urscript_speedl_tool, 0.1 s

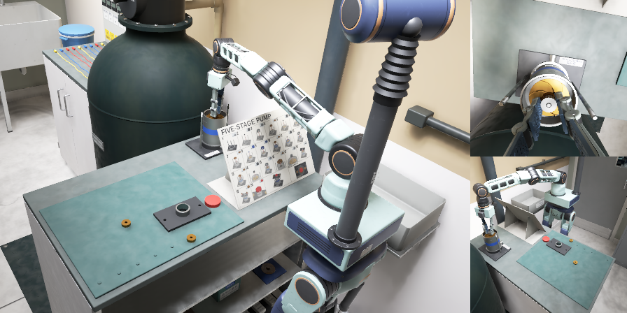R -15 795 1561, -5 100 6, -43 3 -90, 26. Base. Camera 974, 5 55 84, 100 -8 0

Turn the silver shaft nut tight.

speedl(in_tool([0.000, 0.000, 0.000, 0.00, 0.00, 0.00]), a=5)
rq_move(180)
set_base([0.000, 0.000, 0.00])
